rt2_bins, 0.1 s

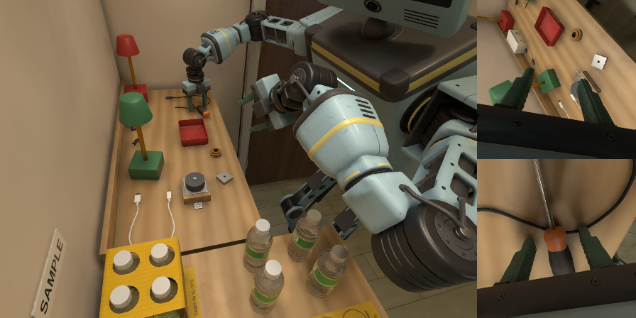R 434 -496 15, -2 6 -100, -95 -30 0, 60. L 409 -12 272, 25 -67 -70, -24 66 -71, 60. Base. Camera 651 497 631, -30 -68 -67, -94 34 7

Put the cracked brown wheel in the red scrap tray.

0 128 129 135 128 128 129 117 128 128 128 128 128 128 116 128 128 128
